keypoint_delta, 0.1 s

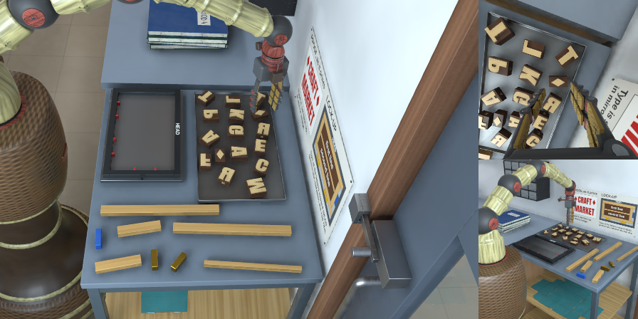R 181 1121 1162, 0 100 0, 91 0 42, 57. Base. Camera 1197, 7 77 64, 100 -9 0

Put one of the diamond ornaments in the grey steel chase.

R499503502499500501500500500 B500500500
